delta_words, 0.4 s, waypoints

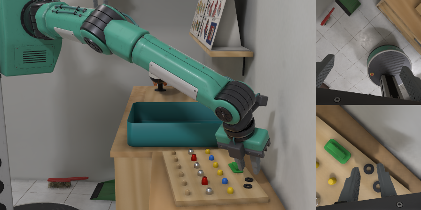R 220 377 883, 29 87 40, 80 0 -59, 28. L -298 -7 2096, 0 100 0, 55 0 -84, 110. Base. Camera 431, 0 24 97, 100 0 0

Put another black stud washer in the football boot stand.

R right 6 down 20 away 6 tipaway 0 L right 0 tipaway 0 B500500500
